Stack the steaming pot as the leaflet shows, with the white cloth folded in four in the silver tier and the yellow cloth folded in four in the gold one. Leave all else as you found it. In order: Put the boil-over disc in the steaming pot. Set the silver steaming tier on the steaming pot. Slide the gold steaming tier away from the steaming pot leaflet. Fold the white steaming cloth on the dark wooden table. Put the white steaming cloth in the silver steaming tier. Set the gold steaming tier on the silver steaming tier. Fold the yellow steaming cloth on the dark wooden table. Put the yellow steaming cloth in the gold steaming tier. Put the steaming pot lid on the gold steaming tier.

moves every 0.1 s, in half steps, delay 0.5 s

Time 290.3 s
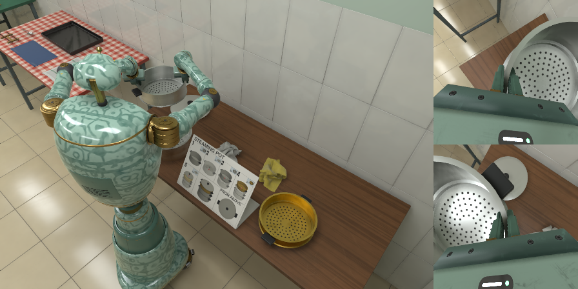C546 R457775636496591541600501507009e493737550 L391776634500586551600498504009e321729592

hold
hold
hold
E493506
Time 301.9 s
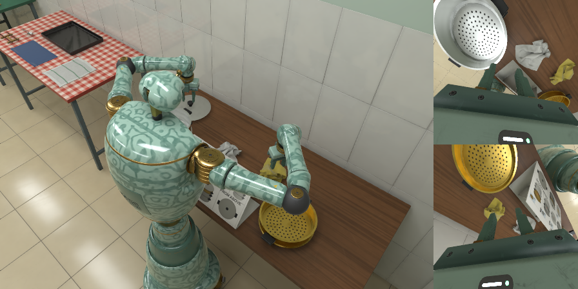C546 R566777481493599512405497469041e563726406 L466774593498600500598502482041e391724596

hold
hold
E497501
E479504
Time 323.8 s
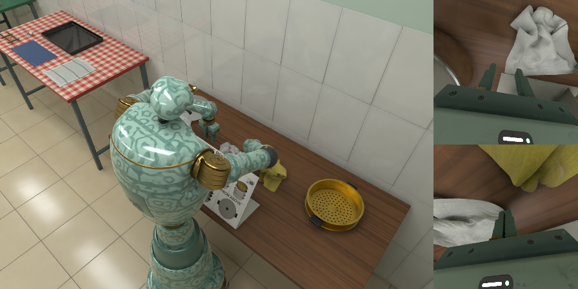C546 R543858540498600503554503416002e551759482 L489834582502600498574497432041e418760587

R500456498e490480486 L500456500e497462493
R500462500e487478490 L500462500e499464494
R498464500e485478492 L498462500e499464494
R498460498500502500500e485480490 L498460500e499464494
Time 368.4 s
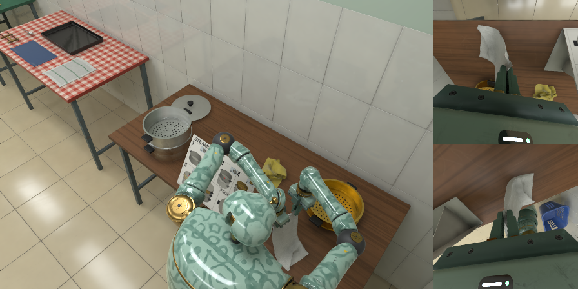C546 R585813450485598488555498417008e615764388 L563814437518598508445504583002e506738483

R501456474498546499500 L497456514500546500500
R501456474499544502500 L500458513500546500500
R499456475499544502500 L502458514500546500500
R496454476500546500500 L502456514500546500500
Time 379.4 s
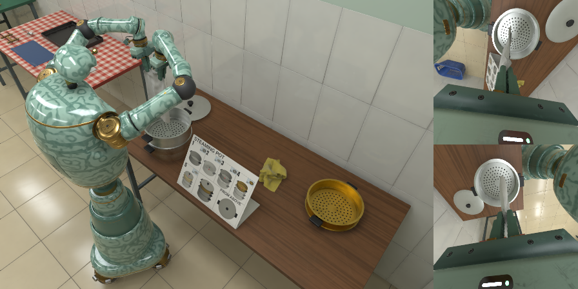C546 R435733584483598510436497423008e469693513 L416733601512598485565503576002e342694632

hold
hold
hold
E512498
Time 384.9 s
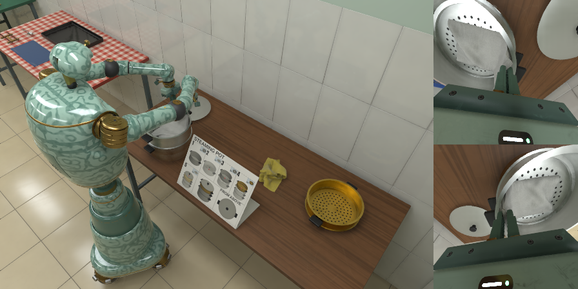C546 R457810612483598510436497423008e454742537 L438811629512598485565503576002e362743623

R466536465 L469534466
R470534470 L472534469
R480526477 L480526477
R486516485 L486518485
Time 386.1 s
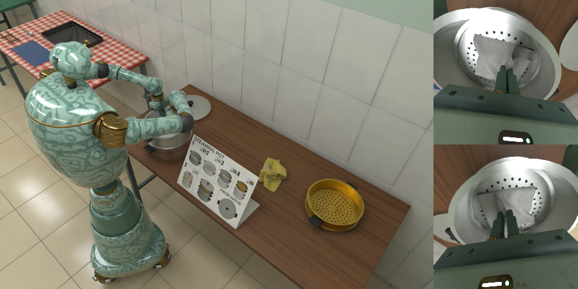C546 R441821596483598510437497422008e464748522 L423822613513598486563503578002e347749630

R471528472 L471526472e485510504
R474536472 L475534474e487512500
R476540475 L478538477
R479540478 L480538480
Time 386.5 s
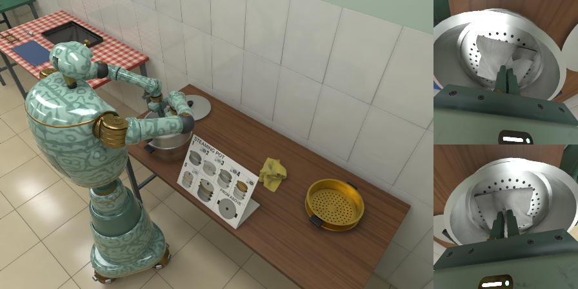C546 R440822594483598510437497422008e464748522 L421822611513598486563503578002e346750630

R485530484 L486530485
R490520490500500500534 L492518489500500500540
L496508495
R499502498
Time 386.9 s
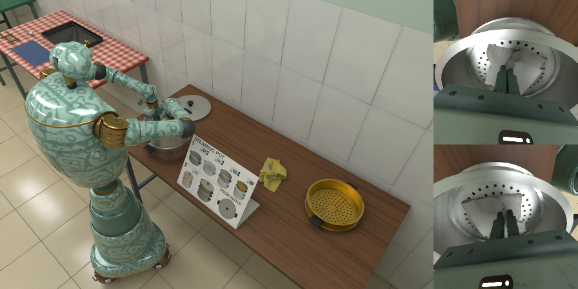C546 R434829588483598510436497423008e465751518 L415829605513598486564503577002e342752631

hold
R499498498500500500483 L499498498500500500482
R495498494 L494498495
R489498488500500500486 L489498488500500500492
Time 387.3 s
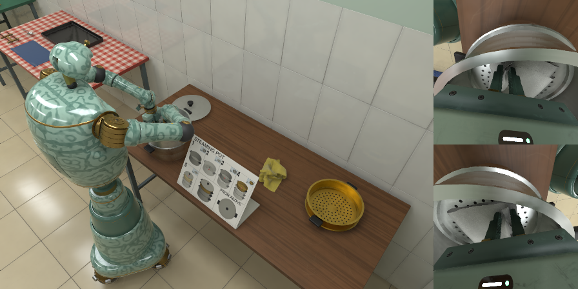C546 R431835585483598510436497423036e464755517 L412835602513598486564503577029e341756629

R481496482 L483496480
R480496477 L478496477
R483498480 L480496480
R486498485 L488498487
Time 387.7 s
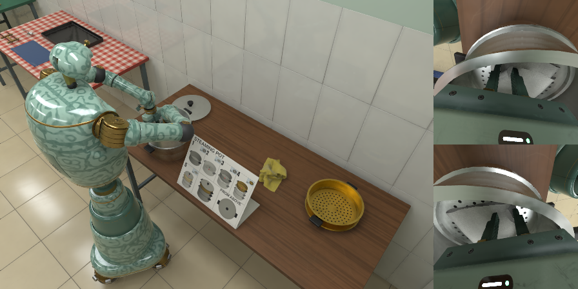C546 R431835585483598510436497423025e464755517 L412835602513598486564503577024e341756629

L495498494
hold
hold
hold
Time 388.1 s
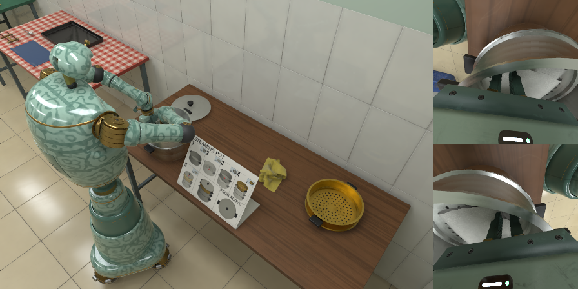C546 R427834581483598510436497423016e465755515 L408834598513598486564503577016e338756630

R500484500 L500484500
R501464502 L502464503
R504440505 L505440506
R508418507500500500504 L505420506500502500505
R509408508500498500500e522438506 L506408508
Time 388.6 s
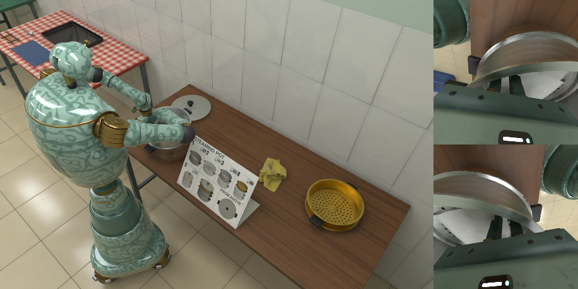C546 R426834579483598510436497423016e465756514 L407834597513598486564503577016e337756630

R512410509499496498510 L508408511501506502510
R519424508498486497500 L510424520502518503500
R529442508498474494511 L510442527505530504511
R536464508496464491500 L512462536509540506500
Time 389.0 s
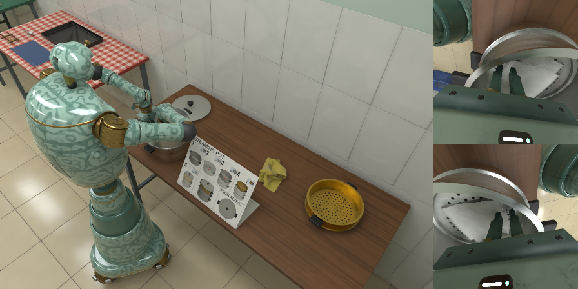C546 R426827580483598510436497423016e467751514 L408827597513598486564503577016e337752632

R543476508494456489500 L512476543512550506500
R546480508496454488500 L512482543512554506500
R547482510496454485500 L514482545511554504500
R546482511498452487500 L514482545512554503500
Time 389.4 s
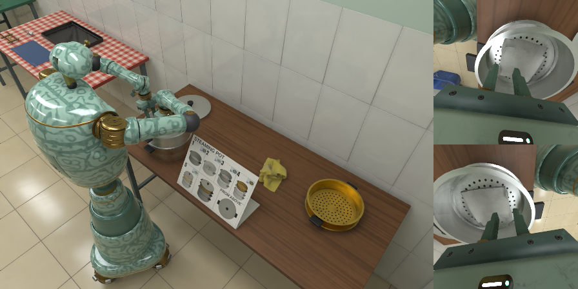C546 R429808582484598509440498420031e471738515 L409808600511598486569502573031e338741636

R546480511500452487503 L513480548514556502503
R547482510502454486500 L515480546514556499500
R547482510502454486500 L515482546515554496500
R547480512502452486500 L515482546515554496500
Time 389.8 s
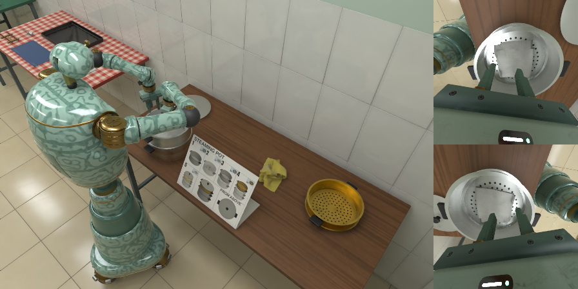C546 R439801584490600501468498405042e471734517 L412801610503600491590501543042e343736636

R545480514504452485500 L515480546514554495500
R545480514506454488500 L518480544512554493500
R545480514507454490500 L518482544512554493500
R544482512509454488500 L518482544512554493500
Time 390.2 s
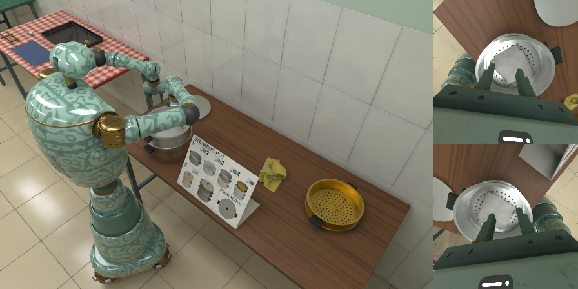C546 R448797586499600499500499400045e471732519 L415797619499600499600501508045e346734635

R540484510507458490500 L517482540510550493500
R529486508504468492500 L512486529508536494500
R518490507504480495500 L506492518506522495500
R508496504 L503496508503512498500
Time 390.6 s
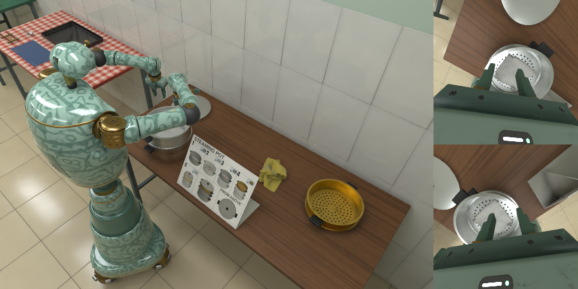C546 R459793589510599504540500408045e472732517 L419793630505599510592500461045e345734635

R502498499502498499500 L501498502
hold
hold
hold
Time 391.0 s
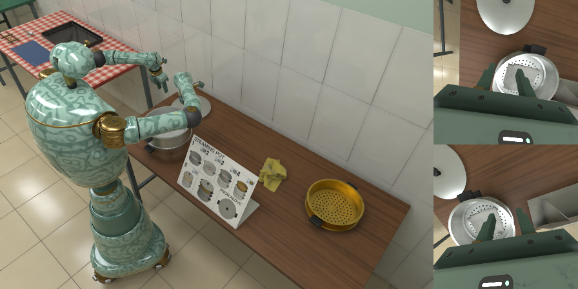C546 R468789592514598512566500425045e473733514 L423789639513598514573500431045e344736635

B500498500
B501494500
B502489500
R502500499 B502485500
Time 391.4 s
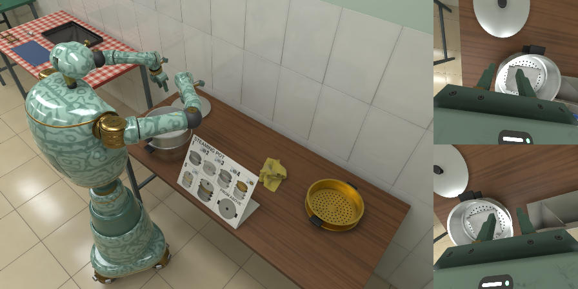C546 R469789592515598514569500428045e473733513 L424789640515598514569500427045e343736635

B502481500
B503477500
B504473500
B504469500
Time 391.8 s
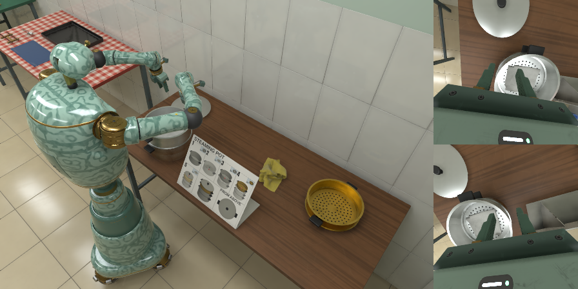C546 R470789591515598514569500428045e474733513 L425789639515598514569500428045e344736635

B504466500
B505462500
B506458501
B506455501
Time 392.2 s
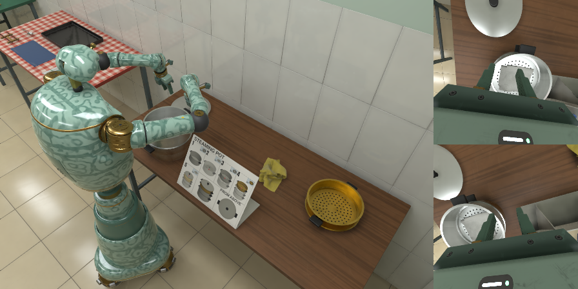C546 R478789586515598514569500428045e481733508 L432789634515598514569500428045e351736630

B506452500
B507449500
B507447500
B507445500
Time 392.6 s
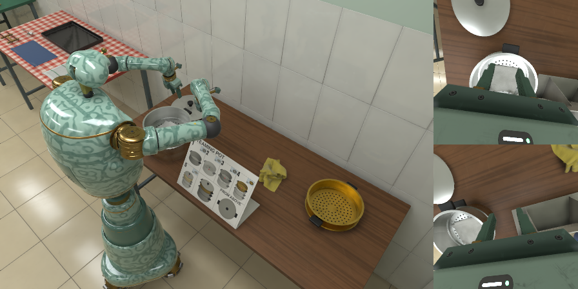C546 R491789576515598514569500428045e493733499 L445789624515598514569500428045e363736621

B508442500
B508440500
B508438500
B509436501
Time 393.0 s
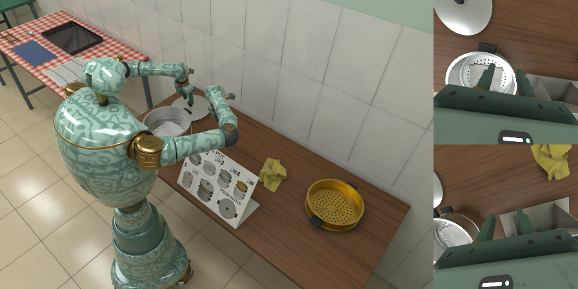C546 R509789564515598514569500428045e511733486 L463789611515598515569500428045e381736608

B509435501
B509434500
B509433500
B509433500
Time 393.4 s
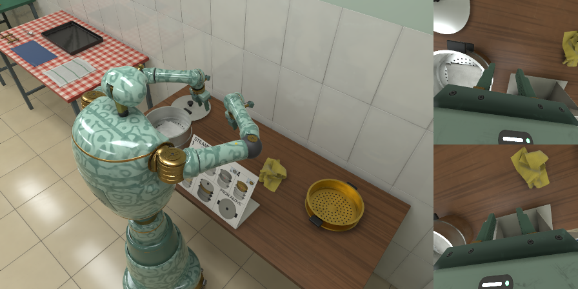C546 R528789550515598514569500428045e532733471 L482789598515598514569500428045e402736593

B508433500
B509433500
B509433501
R502500499 B509435501
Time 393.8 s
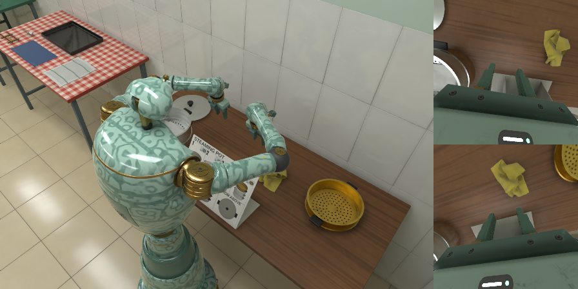C546 R555789531515598514569500428045e556733455 L509789579515598514569500428045e426736576

B508436500
B508436500
B508438500
B508440500
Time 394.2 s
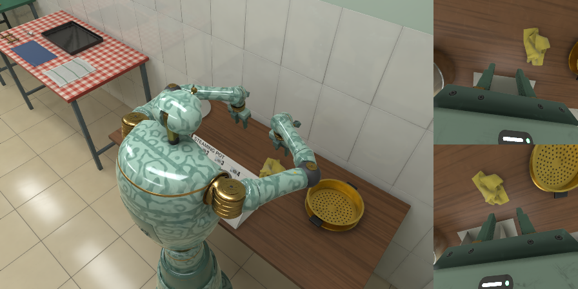C546 R579789514515598514569500428045e581733437 L533789561515598515569500428045e450736559

B508442500
B508444501
B507446501
B507449500
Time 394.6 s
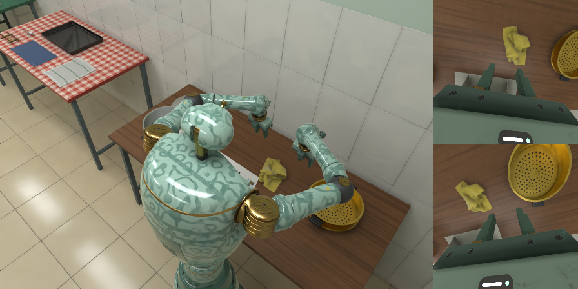C546 R603789497515598514569500428045e604733420 L557789545515598515569500428045e474736542

B506453500
B506456500
B506459500
B505463500
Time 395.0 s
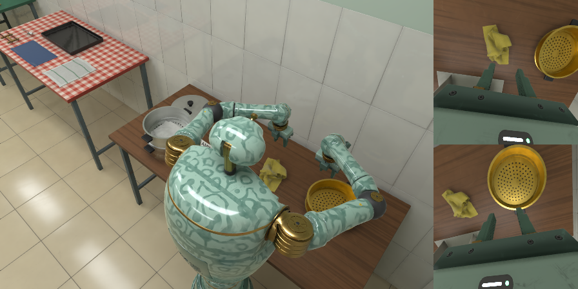C546 R624789482515598514569500428045e626733405 L578789530515598515569500428045e495736526

B504466500
B504469500
B504473500
B503478500
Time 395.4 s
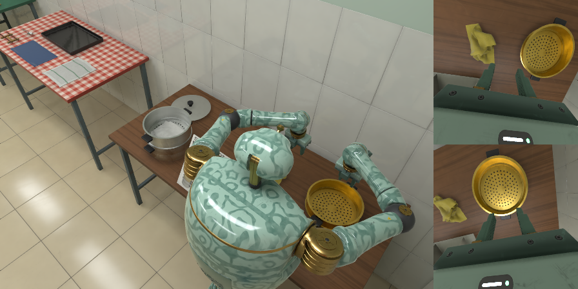C546 R639789471515598515569500428045e643733393 L593789519515598515569500428045e513736514

B502482500
B502486500
B501490500
B500495500
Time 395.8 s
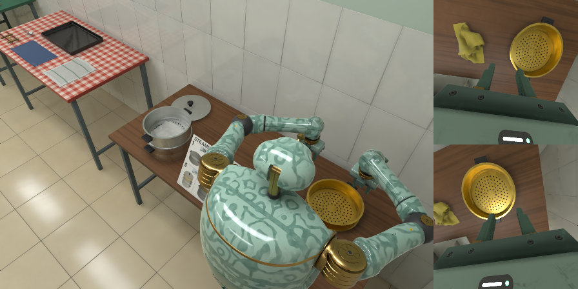C546 R653789461515598515569500428045e656733384 L607789509515598515569500428045e526736505

hold
hold
hold
hold
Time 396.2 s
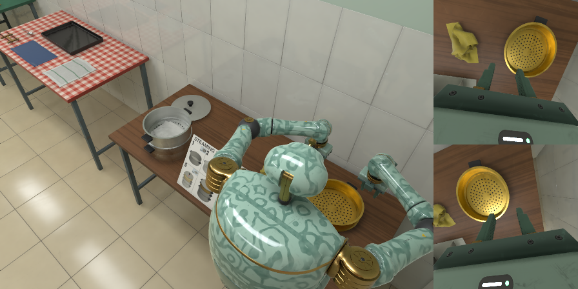C546 R659789457515598515569500428045e663733379 L613789505515598515569500428045e533736500

hold
E496502
E482507
E466513
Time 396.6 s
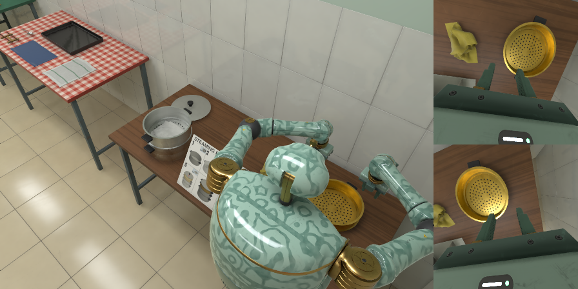C546 R659789457515598514569500428045e664733378 L613789504515598515569500428045e533736499

E462514
E473510
hold
hold
